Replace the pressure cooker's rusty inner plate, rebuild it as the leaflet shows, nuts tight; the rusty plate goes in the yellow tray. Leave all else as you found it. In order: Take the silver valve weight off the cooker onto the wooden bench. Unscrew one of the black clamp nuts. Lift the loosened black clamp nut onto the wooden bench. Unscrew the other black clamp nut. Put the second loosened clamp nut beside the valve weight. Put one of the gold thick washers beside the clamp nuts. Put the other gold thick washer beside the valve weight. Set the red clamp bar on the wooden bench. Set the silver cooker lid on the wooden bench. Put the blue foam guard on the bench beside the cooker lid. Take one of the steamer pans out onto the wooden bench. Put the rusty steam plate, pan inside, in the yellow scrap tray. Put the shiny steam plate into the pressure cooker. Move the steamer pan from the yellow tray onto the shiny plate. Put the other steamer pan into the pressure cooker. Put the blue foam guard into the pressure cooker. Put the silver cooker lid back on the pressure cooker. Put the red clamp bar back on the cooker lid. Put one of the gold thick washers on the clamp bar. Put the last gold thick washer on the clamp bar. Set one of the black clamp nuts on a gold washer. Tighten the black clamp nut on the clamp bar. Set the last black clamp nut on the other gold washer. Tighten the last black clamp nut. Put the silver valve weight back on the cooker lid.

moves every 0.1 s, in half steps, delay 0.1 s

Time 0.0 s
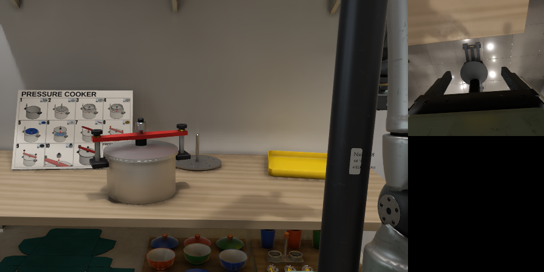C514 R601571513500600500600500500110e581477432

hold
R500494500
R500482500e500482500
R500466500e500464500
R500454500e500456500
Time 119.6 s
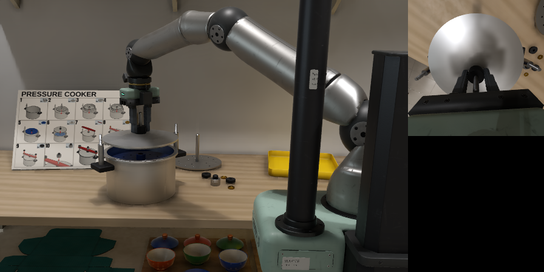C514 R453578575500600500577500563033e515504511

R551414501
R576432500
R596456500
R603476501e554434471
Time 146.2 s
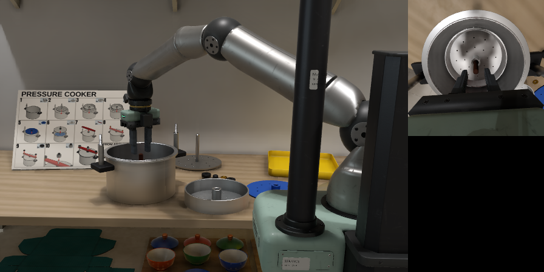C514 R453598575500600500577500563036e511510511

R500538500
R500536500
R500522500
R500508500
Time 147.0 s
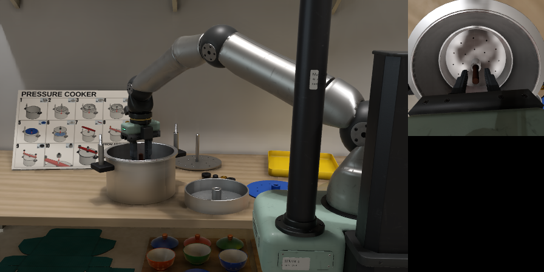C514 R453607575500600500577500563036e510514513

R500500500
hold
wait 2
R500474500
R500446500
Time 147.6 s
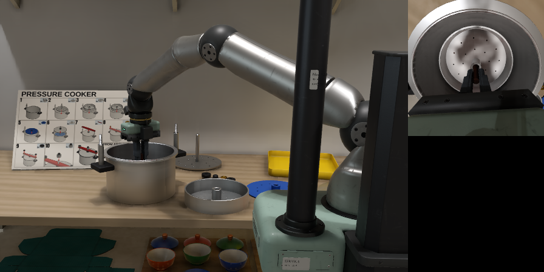C514 R453606575500600500577500563012e510514513

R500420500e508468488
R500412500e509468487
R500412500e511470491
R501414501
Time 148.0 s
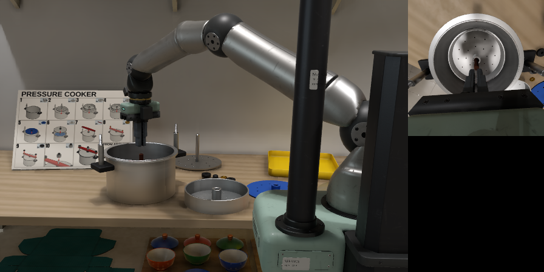C514 R453589575500600500577500563000e512508510

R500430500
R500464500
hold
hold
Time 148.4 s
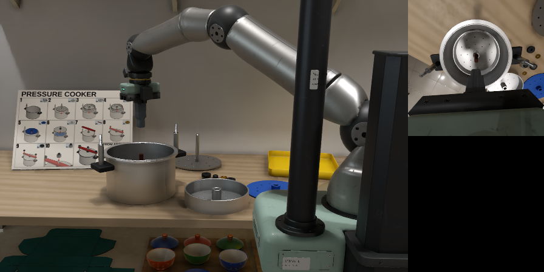C514 R453577575500600500577500563000e514504509

R500500500
R500502500
R500506500
R500518500500500500536
R500544500
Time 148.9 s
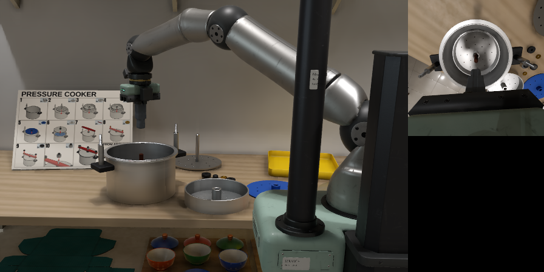C514 R453578575500600500577500563000e514504510

R501566501
R501566501
R500550500
R501526499
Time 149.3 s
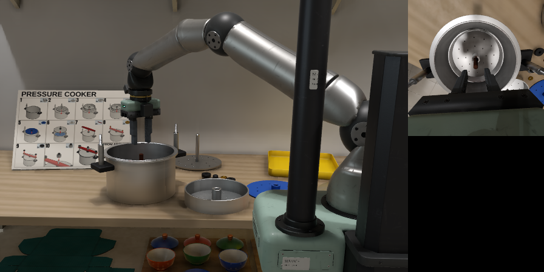C514 R453591575500600500577500563036e512508511

hold
R500498500
hold
R500504500
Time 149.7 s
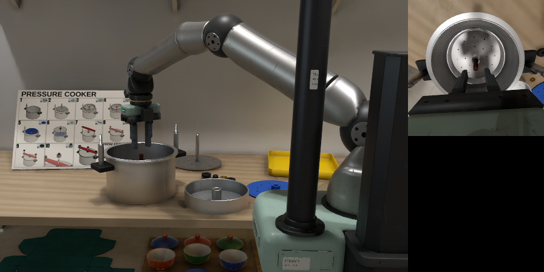C514 R453593575500600500577500563036e512508511

R500520500
R500536500
R500542500499498499500
R500540500
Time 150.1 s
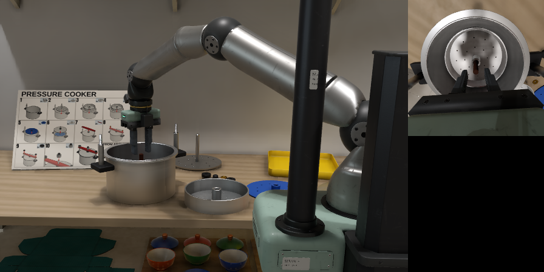C514 R453598575500600500577500563036e511510511

R499538501500500500500
R500534500
R501520499
R500508500
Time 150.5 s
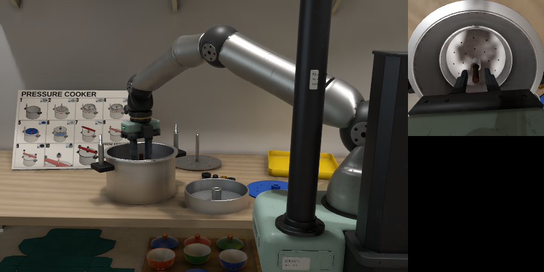C514 R453606575500600500577500564036e510514513

hold
hold
R500500500500500500464
hold
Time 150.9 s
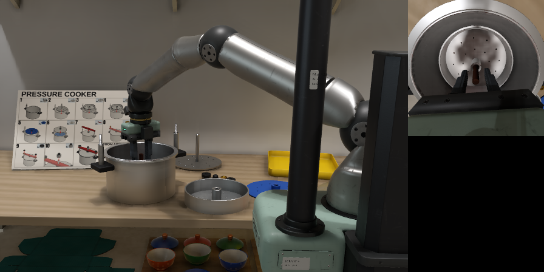C514 R453607575500600500577500564030e510515513

hold
hold
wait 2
R500474500
R500446500
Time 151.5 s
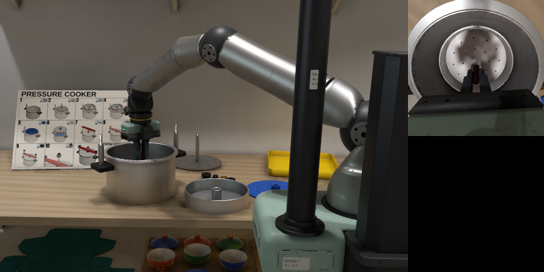C514 R453607575500600500577500564012e510515513

R499420501
R500410500
R500406500
R500408500e509472487
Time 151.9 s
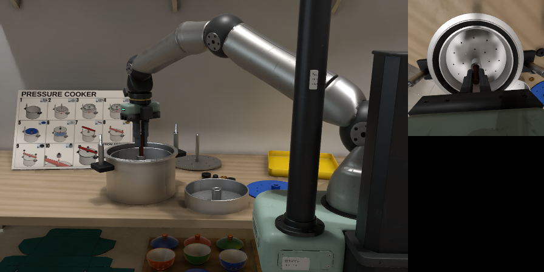C514 R453589575500600500577500564012e512509512

R500412500
R497412500
R501408501
R507404504
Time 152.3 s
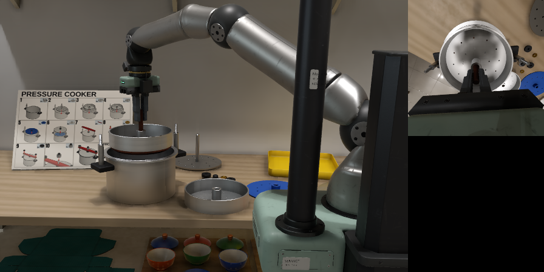C514 R453570575500600500577500564012e515503510

R524406512
R545414523
R566432535
R582454541
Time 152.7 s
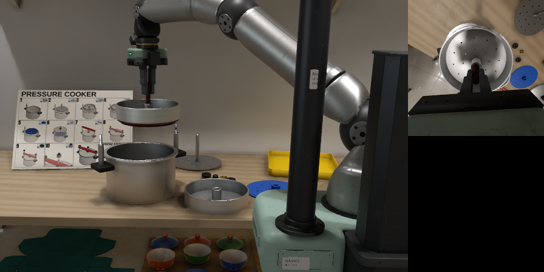C514 R460551579500600500577500564012e519498511

R591474544
R594490546
R595502548
R596508546e534480507
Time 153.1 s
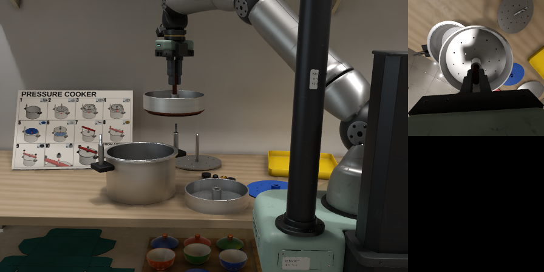C514 R480547589500600500577500564012e529490513

R595514545
R592520545
R594524546
R592526545
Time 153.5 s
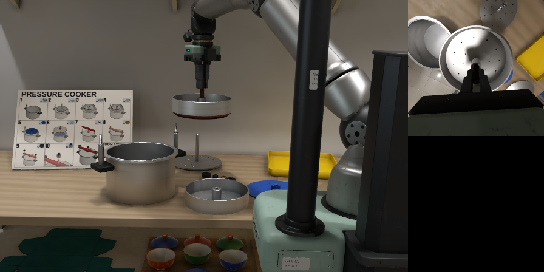C514 R501551599500600500577500564012e537486516

R591528544
R591532544
R589534545
R589534542
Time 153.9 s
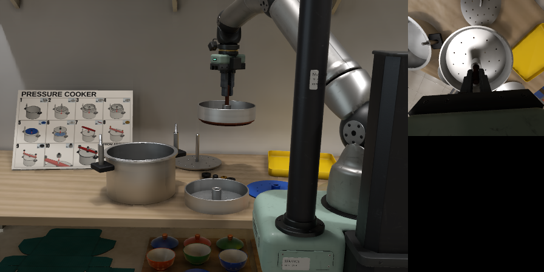C514 R521558609500600500577500564012e544486522

R589536542
R586538542
R585538544e525526537
R586540542
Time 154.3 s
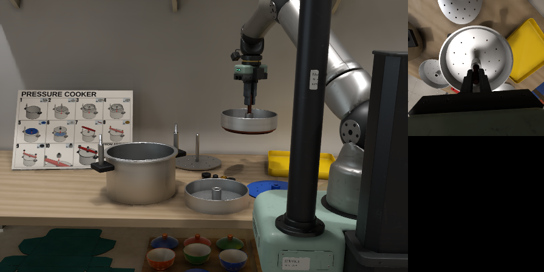C514 R540567619500600500577500564012e551490530

R588542541
R588542541
R586544542
R583544542
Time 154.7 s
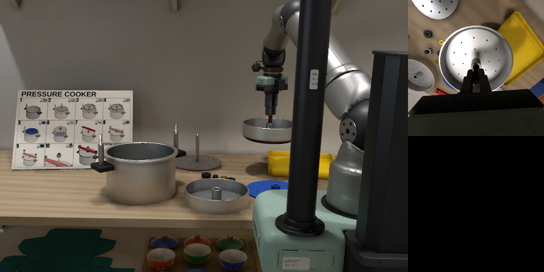C514 R560577628500600500577500564012e559497539

R585546541
R583548540
R582550538
R579550538
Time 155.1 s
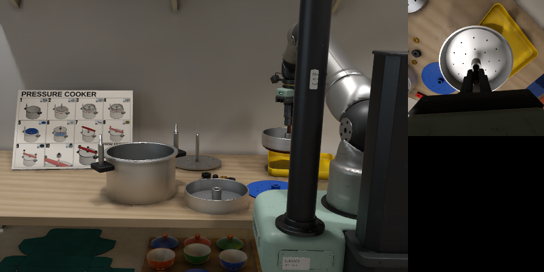C514 R578588637500600499577500564012e569509548

R563544532
R543534521
R520516511
hold
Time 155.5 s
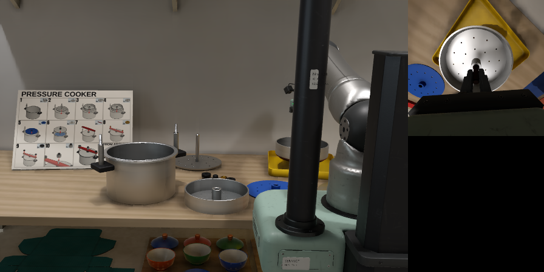C514 R590597643500600500577500564012e579522555

hold
hold
R501516499
R503534500
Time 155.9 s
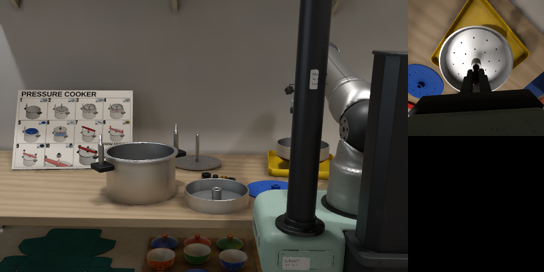C514 R591598644500600500577500564012e579523555

R501538499
R501530499
R500520500
R500514500
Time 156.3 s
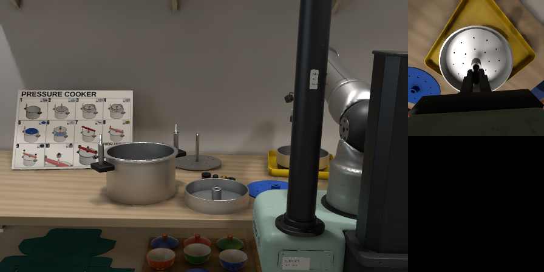C514 R591606643500600500577500564012e579526556

R500506500
hold
hold
R501498499500502500524
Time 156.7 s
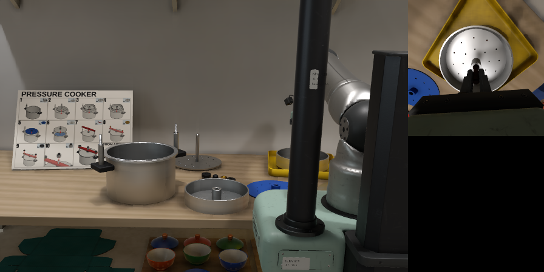C514 R591608644500600500577500564012e579528557

hold
R499502499500500500500
hold
R500500500
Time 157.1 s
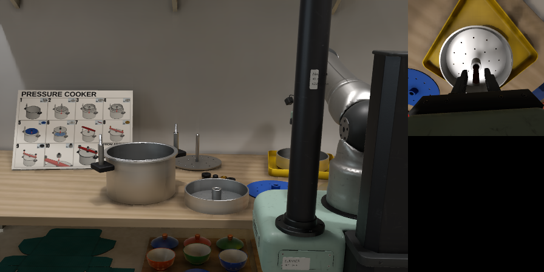C514 R591608643500600500577500563036e579527556

hold
hold
hold
R500474500
R500448500
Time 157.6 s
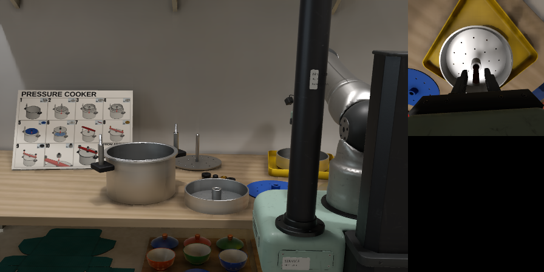C514 R591607643500600500577500563036e579527556

R494442500503500503500
R482452502504500504500e485470489
R451462506507502507500
R418470511512504508500
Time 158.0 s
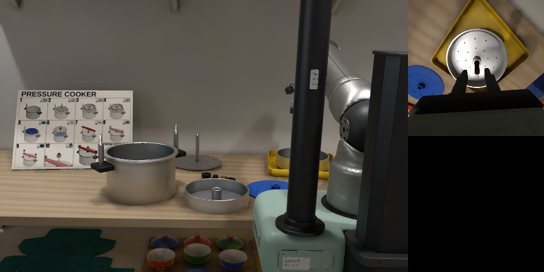C514 R589596644498600502578500563036e578521555

R403478510513504509500
R396484512513502509500
R394488513512502508500
R396492512510504510500
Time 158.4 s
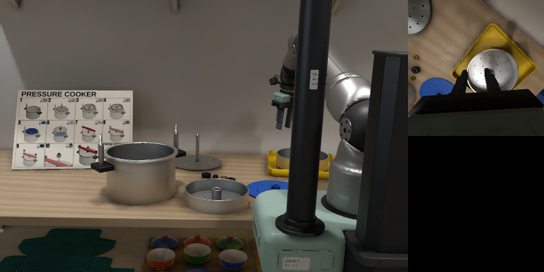C514 R569591646492599511579500561036e570514551

R394494511510504510500
R394494511512502508500
R393498512512502508500
R394498513512502508500
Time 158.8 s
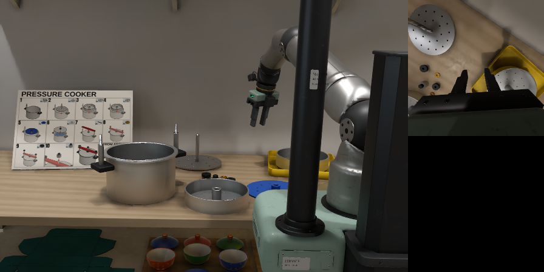C514 R546590649486597519580500559036e561514549

R397500513512502508500
R396504512512502508500
R396506512512502508500
R396508512512504508500
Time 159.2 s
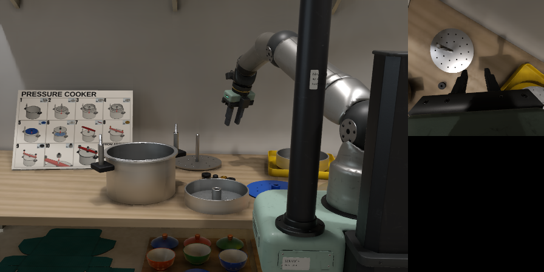C514 R523590651481594528582500558036e552518548

R396512512513504509500
R400516513513502509500
R421522511513502509500
R446526507512502508500
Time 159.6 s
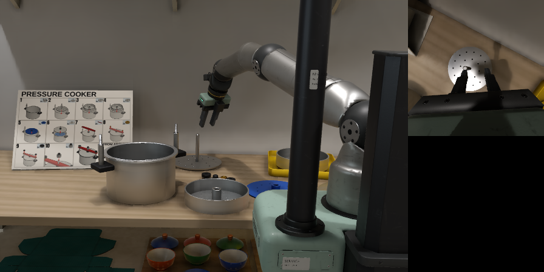C514 R500592654475590537583500556036e543527548

R473516502507502504500
hold
R501500501
hold
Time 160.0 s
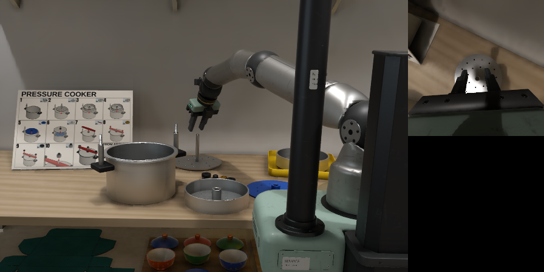C514 R492596655473587542584500555036e540530547

hold
R501516501
R501534501
R501542501
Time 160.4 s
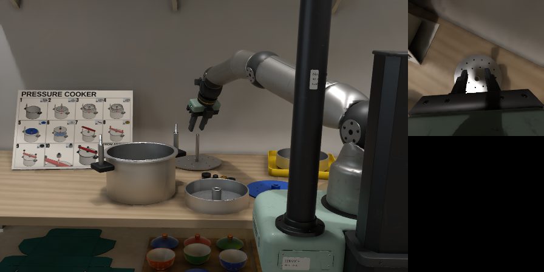C514 R492597655473587542584500555036e540531547

R500538500e494520500
R500536500e494520500
R500532500e497516500
R500522500
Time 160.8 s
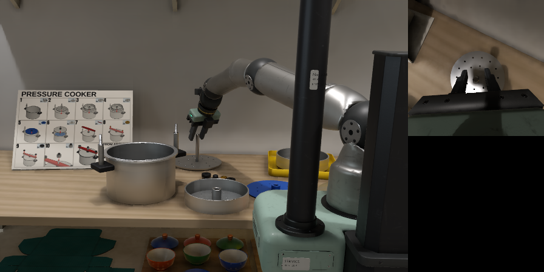C514 R492606655473587542584500555036e539536548

R500510500
hold
R500500500500500500464
R500500500
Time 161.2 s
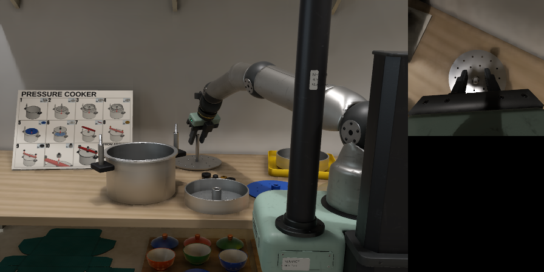C514 R493609655473587542584500555036e539537548

hold
hold
hold
hold
R499468499
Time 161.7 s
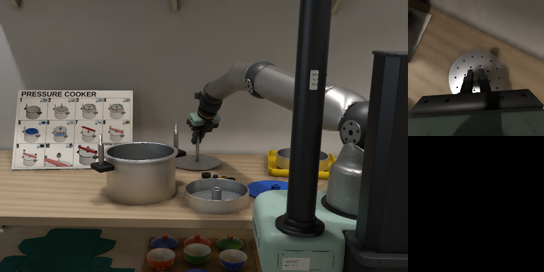C514 R492609655473587542584500555012e539537548

R497434497
R491404492501498501500
R484398485
R474396478
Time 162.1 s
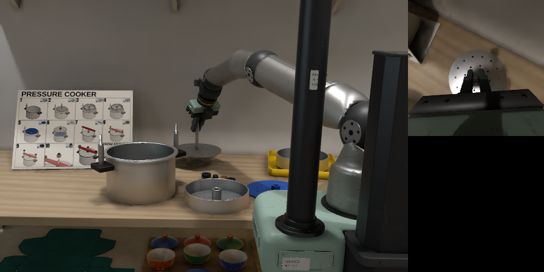C514 R491594654472586542583500555012e539530546

R466398471500498500500
R462404464
R456410459500498500500
R452416452500498500500
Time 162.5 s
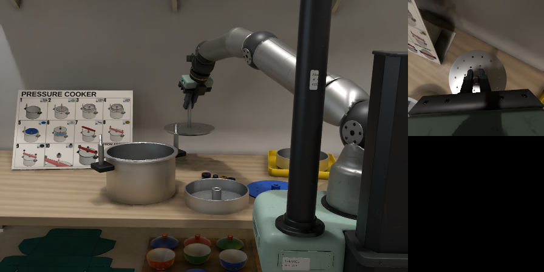C514 R484572647472586541583500556012e537518540

R450422445500498500500
R450428437500498500500
R448434432500496500500
R447440425e473450441
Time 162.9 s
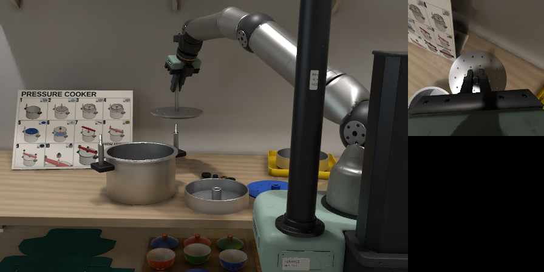C514 R473556634471587541582500558012e532507531

R448446421500498500500
R449456414500496500500
R456468410
R459480404500498500500
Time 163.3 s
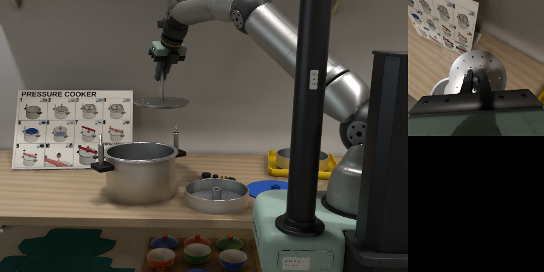C514 R461545616470586540580500560012e527495518

R460494399500496500500
R465512399
R473530403499496499500
R479552412
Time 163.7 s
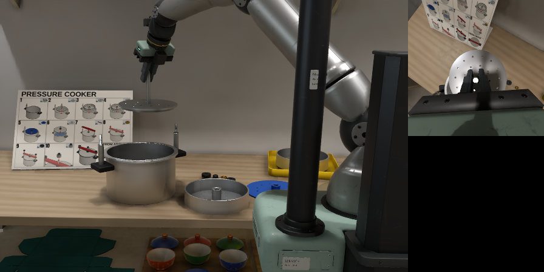C514 R453546594469586540579500561012e526485501

R485570426
R491586445500498500500
R496592463e481510488
R499580480499498499500e480516498
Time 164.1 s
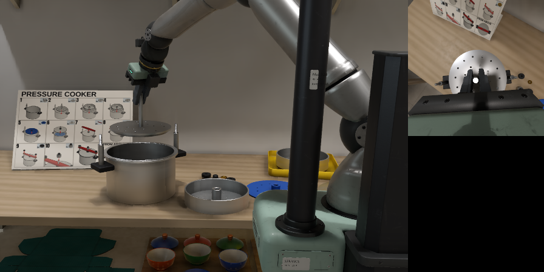C514 R450563580468586540578500563012e525481492

R500558492e486516506
R500528497e492508506
R501508499e499502501
hold
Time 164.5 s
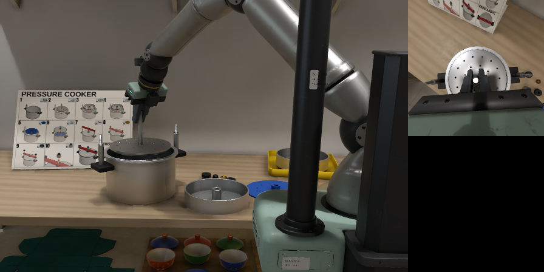C514 R450573578469587539577500563012e522484492

hold
hold
hold
R500524500
R500552500
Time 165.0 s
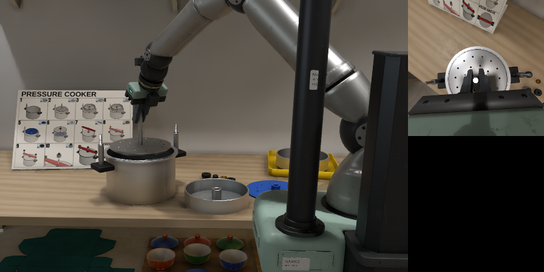C514 R450574578469587539577500563012e522484492

R500570500
R500576497
R501580499
R501578499
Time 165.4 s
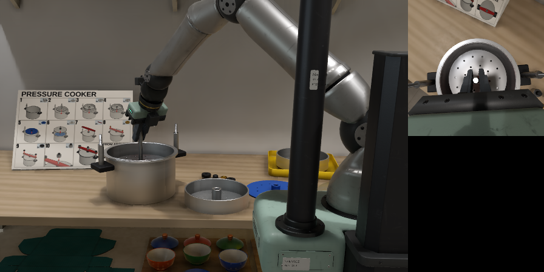C514 R450590578469587539577500563012e518489496

R501570499
R500560497
R501542501
R500524500
